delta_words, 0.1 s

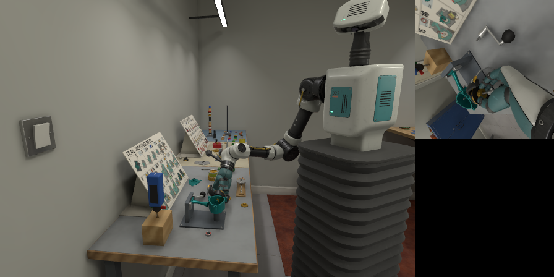R 35 429 910, -4 9 -99, -40 91 10, 18, tips 14 30 124, 24 62 125, 6 64 125, -10 40 63, -21 39 57. Base. Camera 1300, 0 21 98, 100 2 0

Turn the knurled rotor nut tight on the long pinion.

R down 2 away 1 tipnear 4 ccw 1 tipright 31 close 15t503517495i498491497m500492497r500500498l501501498 B500500500
